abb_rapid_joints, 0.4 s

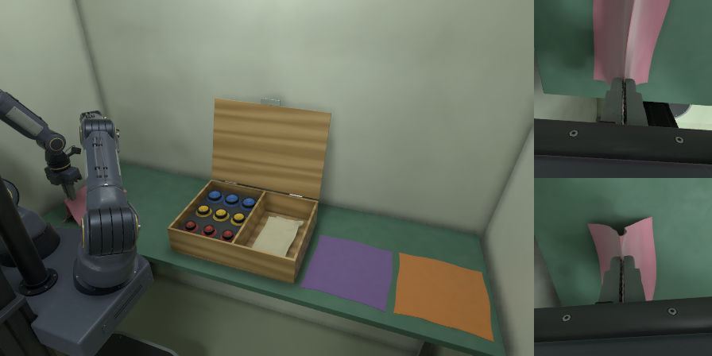R joints -45 85 -2 33 -12 77 49, 500 242 104, 0 0 -100, 1 -100 0, 2. L joints -14 18 -22 133 -27 31 17, 316 243 106, 0 0 -100, 1 -100 0, 2. Torso joints 512. Base. Camera -416 -776 846, 79 29 -54, 34 -94 0
T_ROB_R: MoveAbsJ [-45.0,84.5,-2.0,32.8,-12.5,77.0,48.6], vmax, fine, tool0;
T_ROB_R: g_MoveTo 2.2;
T_ROB_L: MoveAbsJ [-14.5,17.6,-21.9,132.8,-26.9,31.1,17.1], vmax, fine, tool0;
T_ROB_L: g_MoveTo 2.2;
Set_torso [512.4];
Set_base [0.0,0.0,0.0];

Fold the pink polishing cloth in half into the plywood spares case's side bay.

T_ROB_R: MoveAbsJ [-44.5,79.2,-2.1,33.5,-12.4,81.5,46.9], vmax, fine, tool0;
T_ROB_R: g_MoveTo 1.8;
T_ROB_L: MoveAbsJ [-19.9,10.8,-18.9,128.8,-24.4,44.0,19.8], vmax, fine, tool0;
T_ROB_L: g_MoveTo 1.7;
Set_base [0.0,0.1,0.0];
